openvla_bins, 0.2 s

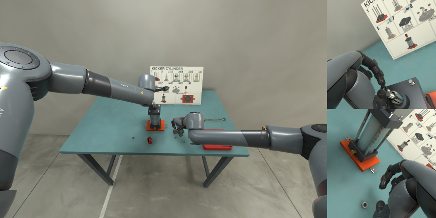R 83 133 703, -1 74 67, -33 -63 70, 12, tips 17 27 107, 26 66 109, 6 43 74, -13 40 67. L -85 -35 716, 0 74 67, 27 64 -72, 2, tips 17 -31 108, 25 -54 109, 6 -45 66, -14 -43 58. Base. Head 0 42. Camera 633, 0 -74 -67

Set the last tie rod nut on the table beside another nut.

128 128 128 128 128 128 31 128 128 128 128 128 128 128 128 128 128 128 128 118 121 126 128 128 128 0 128 128 128 128 128 128 128 128 128 128 128 128 128 128 128 128 128
